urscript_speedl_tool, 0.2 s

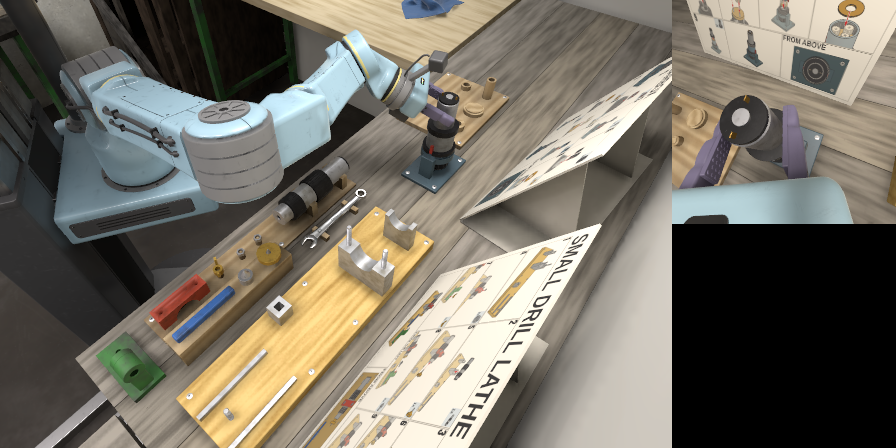R 188 485 625, 87 47 -17, -19 0 -98, 48. Base. Camera 636, -2 78 62, 100 2 0

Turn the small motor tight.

speedl(in_tool([0.010, -0.002, -0.001, 0.03, -1.20, -0.02]), a=5)
rq_move(85)
set_base([0.000, 0.000, 0.00])
